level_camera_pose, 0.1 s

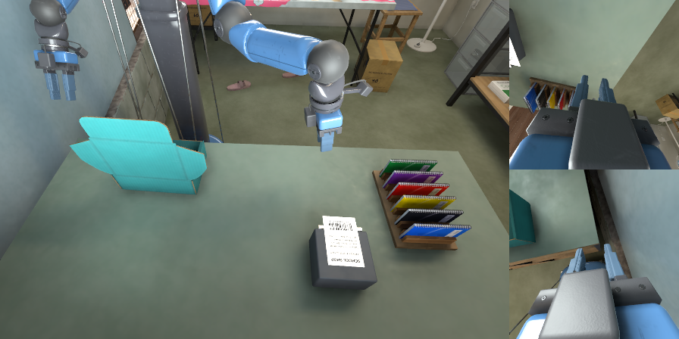R -572 475 635, -5 82 -57, -100 0 8, 38. L 186 469 447, 21 98 1, -7 0 100, 24. Base. Camera 1455, 1 80 60, 100 -1 0
R357619409495582443400500508038 L546617362521598501493500600024 B500500500

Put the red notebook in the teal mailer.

B500505499
